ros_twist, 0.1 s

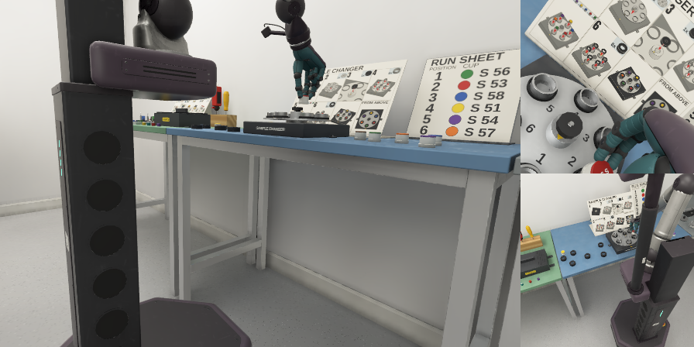R 459 -58 945, -1 0 -100, 98 18 -1, 21, tips 15 27 124, 24 63 125, 6 64 125, -10 43 56, -22 42 51. Base. Camera -217 -698 861, 62 77 -17, 78 -62 3

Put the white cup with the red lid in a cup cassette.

twist: {linear: {x: 0.008, y: -0.017, z: -0.022}, angular: {x: 0.00, y: 0.00, z: 0.00}}
gripper: {position: 0.006}
thumb: {thumb_x: 0.000, thumb_y: 0.000, thumb_z: 0.000}
index: {index_x: 0.000, index_y: 0.000, index_z: 0.000}
middle: {middle_x: 0.000, middle_y: 0.000, middle_z: 0.000}
ring: {ring_x: 0.000, ring_y: 0.000, ring_z: 0.000}
little: {little_x: 0.000, little_y: 0.000, little_z: 0.000}
cmd_vel: {linear: {x: 0.000, y: 0.000}, angular: {z: 0.00}}
